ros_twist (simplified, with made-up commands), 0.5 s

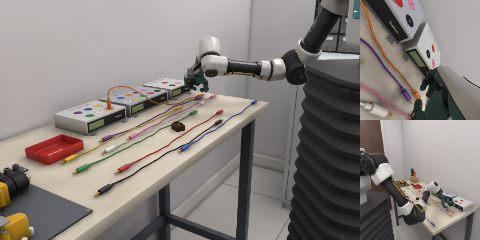R 369 -529 32, -35 -31 -88, 66 -75 0, 10, tips 17 30 106, 18 65 107, 6 43 74, -10 40 66, -21 39 59. Base. Camera 599 807 390, -11 -94 -33, -99 12 -1

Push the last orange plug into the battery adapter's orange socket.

twist: {linear: {x: 0.013, y: -0.045, z: 0.029}, angular: {x: 0.01, y: 0.00, z: -0.28}}
gripper: {position: 0.009}
thumb: {thumb_x: 0.000, thumb_y: 0.000, thumb_z: 0.000}
index: {index_x: 0.000, index_y: 0.000, index_z: 0.000}
middle: {middle_x: 0.000, middle_y: 0.000, middle_z: 0.000}
ring: {ring_x: 0.000, ring_y: 0.000, ring_z: 0.000}
little: {little_x: 0.000, little_y: 0.000, little_z: 0.000}
cmd_vel: {linear: {x: 0.000, y: 0.000}, angular: {z: 0.000}}
